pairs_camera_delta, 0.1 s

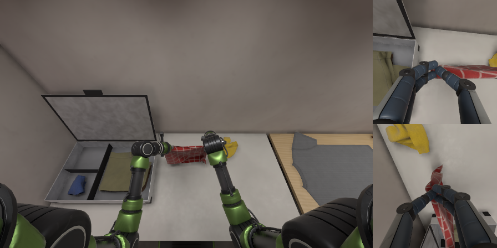R 124 138 835, 0 48 88, -13 87 -48, 0, tips 0 -6 146, 12 4 148, -12 5 148. L -123 138 835, -1 12 99, 100 0 1, 0, tips 0 9 145, 12 -3 146, -12 -3 146. Base. Head 0 52. Camera 1012, 0 -62 -79

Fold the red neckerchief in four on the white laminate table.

R: position x=+2 y=+48 z=+3 rotation rx=-0.3 ry=+0.3 rz=+0.2 thumb thumb_x=+0 thumb_y=+15 thumb_z=-7 index index_x=+0 index_y=-12 index_z=-6 middle middle_x=+0 middle_y=-13 middle_z=-6 | L: position x=-1 y=+47 z=+2 rotation rx=-1.0 ry=+0.0 rz=+0.0 thumb thumb_x=+0 thumb_y=-14 thumb_z=-7 index index_x=+0 index_y=+10 index_z=-5 middle middle_x=+0 middle_y=+8 middle_z=-4 | base forward=+0 left=+0 turn_left=+0.0
